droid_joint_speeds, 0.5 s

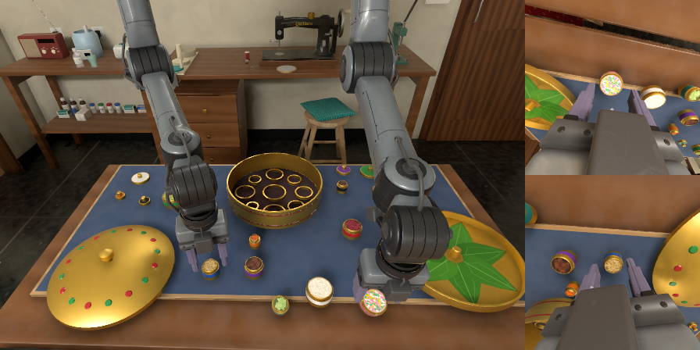R joints 1 -1 -27 78 2 -79 10, 383 -73 56, 0 0 -100, 25 -97 0, 50. L joints 14 1 2 64 -5 -88 3, 460 257 70, -18 0 -98, 0 -100 0, 62. Torso joints 622. Base. Camera 793 72 596, -80 -5 -60, -4 100 -3

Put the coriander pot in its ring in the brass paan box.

[0.04, -0.02, 0.01, -0.17, 0.00, 0.12, 0.00, 0.47, 0.00, 0.00, 0.00, 0.00, 0.00, 0.00, 0.00, 0.34, 0.000, 0.000, 0.000, 0.000]
